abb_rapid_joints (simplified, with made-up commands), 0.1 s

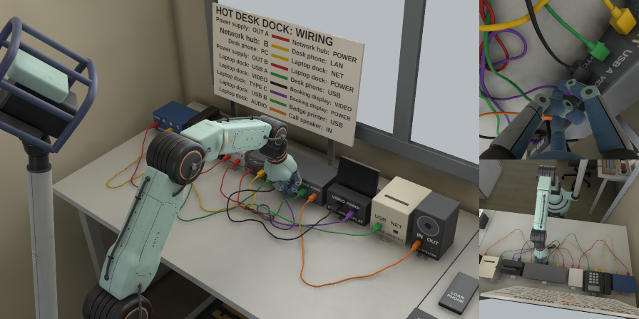R joints 0 20 81 0 50 0, 620 3 42, 28 1 -96, 96 0 28, 15, tips 0 29 102, 8 1 146, -9 2 146. Torso joints 41. Base. Camera -504 -883 1179, 59 56 -58, 65 -76 -7
MoveAbsJ [-0.1,19.8,80.7,0.5,49.6,0.0], v10, fine, tool0;
g_MoveTo 14.6;
Set_thumb [0.0,28.9,102.4];
Set_index [8.0,1.3,146.3];
Set_middle [-8.7,1.8,145.9];
Set_torso [41.3];
Set_base [0.0,0.0,0.0];

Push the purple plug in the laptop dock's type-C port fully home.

MoveAbsJ [-0.2,20.4,80.1,0.4,49.3,0.1], v30, fine, tool0;
g_MoveTo 18.1;
Set_thumb [0.0,28.8,102.4];
Set_index [4.4,8.4,143.3];
Set_middle [-8.6,11.0,144.9];
Set_base [0.1,-0.1,0.0];
